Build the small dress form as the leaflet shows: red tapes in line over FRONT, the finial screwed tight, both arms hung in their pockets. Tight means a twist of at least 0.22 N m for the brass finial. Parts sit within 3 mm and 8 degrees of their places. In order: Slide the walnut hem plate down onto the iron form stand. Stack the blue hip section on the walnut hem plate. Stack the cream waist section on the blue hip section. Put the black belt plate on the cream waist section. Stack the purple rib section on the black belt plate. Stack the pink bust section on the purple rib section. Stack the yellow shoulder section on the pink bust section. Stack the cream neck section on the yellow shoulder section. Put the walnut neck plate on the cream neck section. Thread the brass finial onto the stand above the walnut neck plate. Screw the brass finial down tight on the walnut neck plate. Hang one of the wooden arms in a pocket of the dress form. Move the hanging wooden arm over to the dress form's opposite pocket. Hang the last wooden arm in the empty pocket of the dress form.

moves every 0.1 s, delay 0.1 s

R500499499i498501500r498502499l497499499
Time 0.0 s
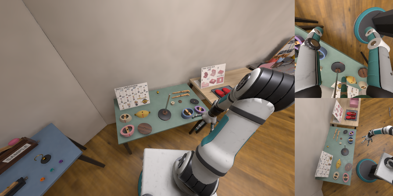C549 R617690343500600500400500505158t500410647i585472647m553573647r447573647l415472647e579545296

Ri494502501r491512492l486496492
Ri481506505r491513491l485495491
Ri481506505r491513491l485495491
Ri481506504r492512490l486495490
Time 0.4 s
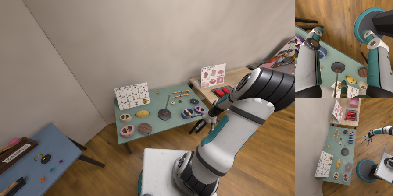C549 R617690343500600500400500505158t500410647i574476650m553573647r440583640l402468640e579545296

Ri481506502r493510491l488496491
Ri481506501
Ri481506499l496499496
Ri481506498r499501498
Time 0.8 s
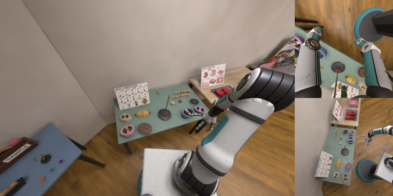C549 R617690343500600500400500505158t500410647i551483653m553573647r432594631l389464630e579545296

Ri482506497
Ri482506495
Ri483506494r499501499
Ri483506493
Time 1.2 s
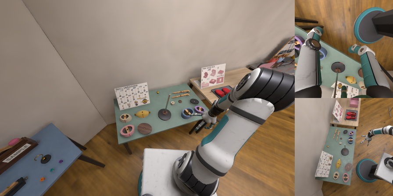C549 R617690343500600500400500505158t500410647i529491648m553573647r432594630l388464629e579545296

Ri484505492
Ri484505491
Ri485505490
R499499498i486505489
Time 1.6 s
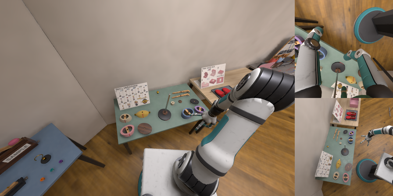C549 R617690343500600500400500505158t500410647i509497639m553573647r431595629l388464629e579545296

Ri487504488
Ri488504488
Ri489503487
Ri490503486
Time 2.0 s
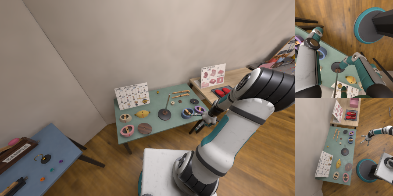C549 R617690343500600500400500505158t500410647i493502625m553573647r431595629l388464629e579545296

R498500499500501500500i491503486
R492503500500504502500i492503486
R483508502500509504500i493502486
R471515506500515505500i496501488
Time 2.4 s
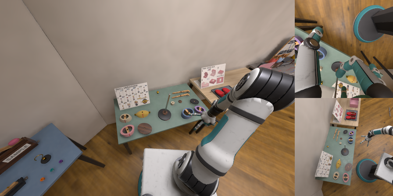C549 R615691344498600500400498509158t500410647i482506608m553573647r431595629l388464629e579545297

R461521508500520507500i498501491
R453525509499524509500i500500493
R449527510498526509500i500500494
R447528510496527508500
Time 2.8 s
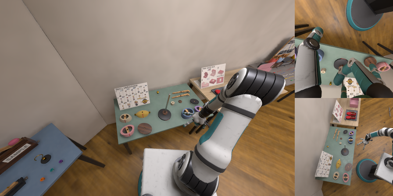C549 R597701347488599500409488539158t500410647i480507596m553573647r431595629l388464629e578549303

R446528510496527508500i500500498
R446528510495527507500
R446527509494527506500
R446527509494526505500
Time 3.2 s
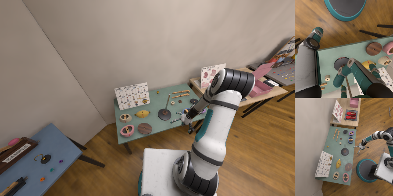C549 R574713352478598500433485573158t500410647i480507593m553573647r431595629l388464629e574557315

R446527509494526504500
R446528509494526503500
R446528509494526502500
R446527509494526501500
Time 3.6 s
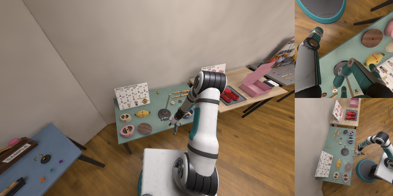C549 R551725356473596499466491594158t500410647i480507593m553573647r431595629l388464629e563566326

R446527508494526501500
R446527508495526500500
R446526508495526500500
R445526509496526500500
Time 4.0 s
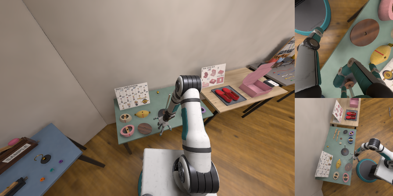C549 R525739360474597501509501600158t500410647i480507593m553573647r431595629l388464629e543579336

R446526509497525499500
R451523507498524499500
R458519506499521500500
R470513504499515500500
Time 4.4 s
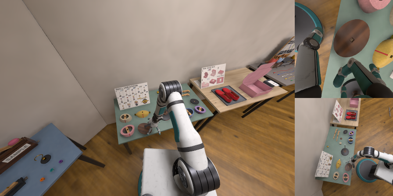C549 R506748363477597505540505592158t500410647i480507593m553573647r431595629l388464629e529587337

R481508503500509501500
R491503502501505501500
R497501501
hold
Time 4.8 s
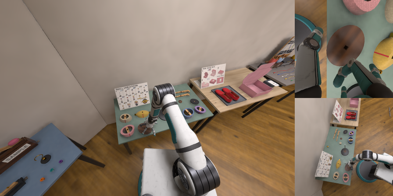C549 R499752364477597507551506586158t500410647i480507593m553573647r431595629l388464629e521592336

R500499499500500500500
hold
hold
R501504499
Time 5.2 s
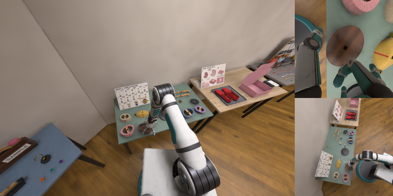C549 R498752365477597507551506586158t500410647i480507593m553573647r431595629l388464629e521592336

R502509499
R502511498
R502511499
R502511499
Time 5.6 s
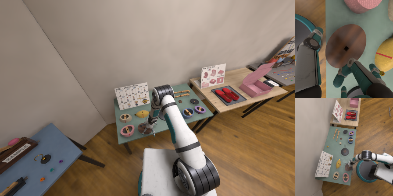C549 R499756364477597507551506586158t500410647i480507593m553573647r431595629l388464629e521595337

R501511499
R501511499
R501511499
R501511499
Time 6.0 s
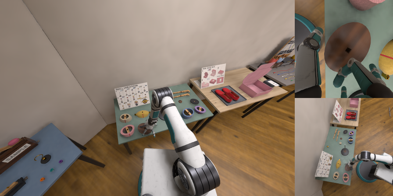C549 R499761364477597507551506586158t500410647i480507593m553573647r431595629l388464629e520600338

R501511499
R501510499
R501508499
R501504499
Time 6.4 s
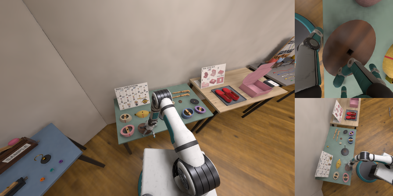C549 R499766364477597507551506586158t500410647i480507593m553573647r431595629l388464629e520605339

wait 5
R501499499
hold
hold
Rt500507500m497496501
Rm489484505
Rt500508500m489484505
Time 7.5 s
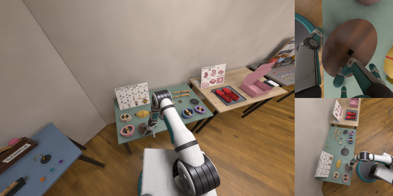C549 R499767364477597507551506586158t500412647i480507593m552572647r431595629l388464629e520606339

Rt500509500m489484504
Rm489485503
Rm488484501
Rt500507500m488484501
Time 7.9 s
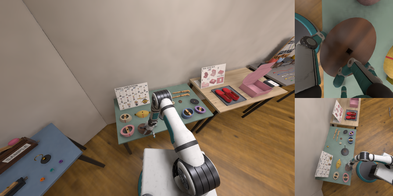C549 R499767365477597507551505586158t500421647i480507593m541557652r431595629l388464629e520606339

Rt500511500m489483501
Rt500516500m491482500
Rt500520501m492481500
Rt500522503
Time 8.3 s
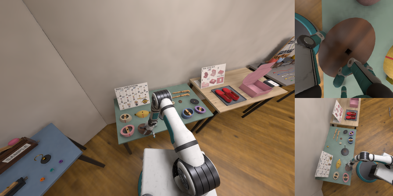C549 R499767365477597508551505586158t500420645i480507593m537555652r431595629l388464629e520606339

Rt500522504
hold
R501499499
R501495499
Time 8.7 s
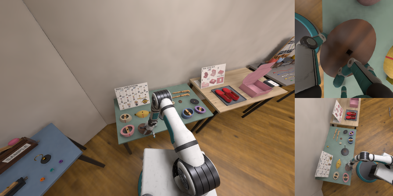C549 R499767365477597507551505586158t500424647i480507593m539559652r431595629l388464629e520606339

R501487499
R502475499500499500500
R504462499500498501500
R507451498500496501500
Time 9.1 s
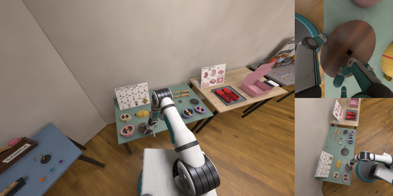C549 R499761364477597507550505586158t500426648i480507593m538560651r431595629l388464629e521601338

R511444498500493501500
R514441499501490501500
R516440500501488501500
R516440500501488502500
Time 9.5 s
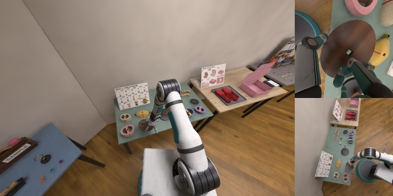C549 R503739365475597506542505591158t500426648i480507593m538560651r431595629l388464629e526580333

R516440501500488502500
R516440502500489501500
R516440503500490501500
R516440503500491500500
